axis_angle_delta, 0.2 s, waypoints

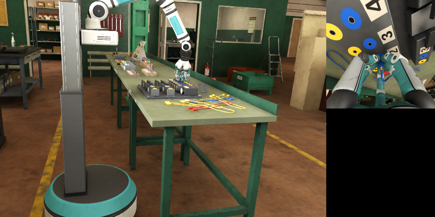R 623 90 949, 0 32 -95, -17 93 31, 14, tips 0 -16 146, 15 -5 147, 9 12 146, -9 12 146, -14 -5 146. Base. Camera -3 -1737 1259, 26 93 -26, 97 -26 4

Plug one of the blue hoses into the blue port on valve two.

position: -0.1 0.1 0.4; rotation: -0.99 0.16 0.00 1.0; gripper: 2.5; thumb: 0.0 -0.5 -0.1; index: 0.5 -0.1 -0.1; middle: 0.5 0.3 -0.2; ring: -0.4 0.4 -0.2; little: -0.5 -0.1 -0.1
base: 0.0 0.0 0.0
